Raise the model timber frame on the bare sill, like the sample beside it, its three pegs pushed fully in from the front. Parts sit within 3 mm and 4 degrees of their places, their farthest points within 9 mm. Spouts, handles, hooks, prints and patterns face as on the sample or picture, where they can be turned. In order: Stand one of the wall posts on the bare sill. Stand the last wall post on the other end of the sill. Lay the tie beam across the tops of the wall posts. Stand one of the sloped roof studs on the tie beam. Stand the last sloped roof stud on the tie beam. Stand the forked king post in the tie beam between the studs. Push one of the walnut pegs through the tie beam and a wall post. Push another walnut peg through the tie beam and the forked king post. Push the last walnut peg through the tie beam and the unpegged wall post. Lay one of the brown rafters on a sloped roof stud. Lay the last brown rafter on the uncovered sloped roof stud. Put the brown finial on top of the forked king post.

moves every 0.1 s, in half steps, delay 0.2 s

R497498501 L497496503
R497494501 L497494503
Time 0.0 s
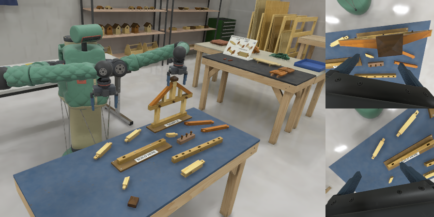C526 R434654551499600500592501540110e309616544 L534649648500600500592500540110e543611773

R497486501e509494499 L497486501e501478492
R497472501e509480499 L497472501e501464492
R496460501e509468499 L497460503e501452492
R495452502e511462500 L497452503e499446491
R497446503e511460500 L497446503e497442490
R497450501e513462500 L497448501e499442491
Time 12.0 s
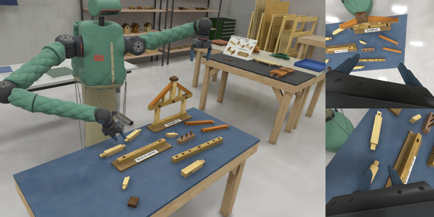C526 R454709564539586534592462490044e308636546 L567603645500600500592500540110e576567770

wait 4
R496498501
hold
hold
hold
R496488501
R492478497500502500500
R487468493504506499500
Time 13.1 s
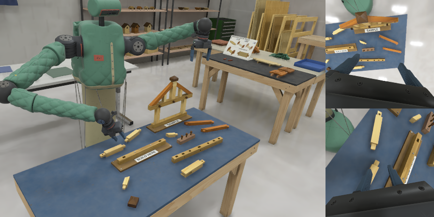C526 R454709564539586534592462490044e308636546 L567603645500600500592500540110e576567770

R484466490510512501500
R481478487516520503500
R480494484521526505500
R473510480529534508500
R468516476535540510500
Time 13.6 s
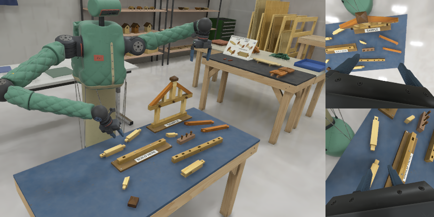C526 R451703562541584536591464480044e304634547 L567603645500600500592500540110e576567770

R466520475537540511500
R466518475536538513500e479514512
R472516482534534512500e487510508
R482514485528528510500
R491520495521520507500
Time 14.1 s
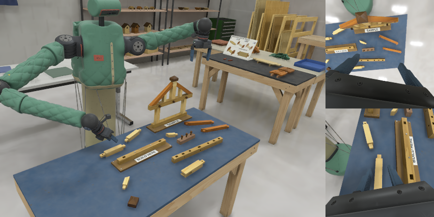C526 R444707556547576545581484443044e295638551 L567603645500600500592500540110e576567770

R499528504515514505500
R502528507508508503500
R504518508
R501508504
hold
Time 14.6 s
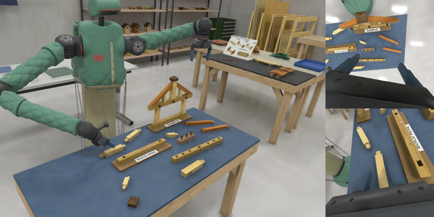C526 R442713554550571550570500429044e294641553 L567603645500600500592500540110e576567770

hold
hold
R501504503
R504514506
R507528509
R511536512
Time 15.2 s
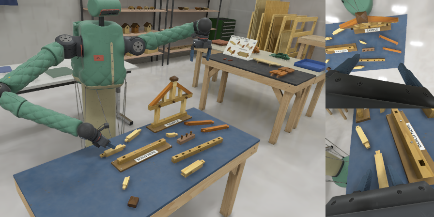C526 R442715555551571549570500428044e295642553 L567603645500600500592500540110e576567770

R511536512
R509530512
R506520508
R502510505
R499504502
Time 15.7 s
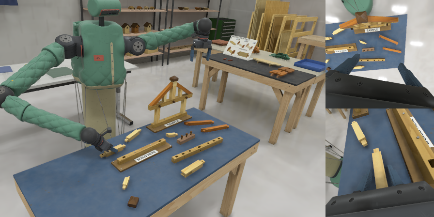C526 R445724557551571549570500428044e298647553 L567603645500600500592500540110e576567770

hold
hold
R499496502500500500460
R499496502500500500460
R497496501500500500460
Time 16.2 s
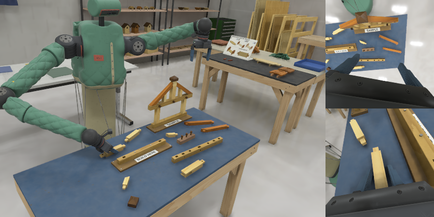C526 R446726558551571549570500428044e299648553 L567603645500600500592500540110e576567770

R497498501500500500472
hold
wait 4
R497490501
R497480501
R502462501501502503500e510480489
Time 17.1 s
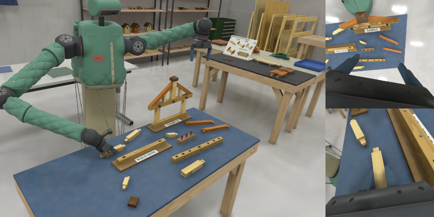C526 R446726558551571549570500428027e299648553 L567603645500600500592500540110e576567770

R507446505506504508500
R516436508509506518500
R528432512513512528500
R537436515516516538500
R544444520519520543500
